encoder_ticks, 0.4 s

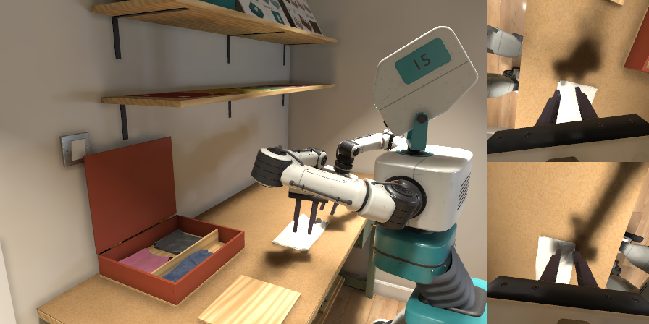R joints 99 48 -92 129 86 -81 -18, 395 -133 65, 22 12 -97, -96 -16 -24, 33. L joints 111 36 -101 125 98 -81 29, 368 112 77, 13 0 -99, 84 53 11, 38. Torso joints 255. Base. Camera -179 1092 596, 62 -75 -25, -77 -63 -1
3171,2592,1004,3514,3023,1127,1844,33,3315,2459,896,3469,3161,1124,2377,38,255,0,0,2048

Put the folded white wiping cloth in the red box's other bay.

3189,2567,1017,3479,3063,1097,1830,41,3308,2447,902,3391,3222,1101,2471,42,255,0,0,2048
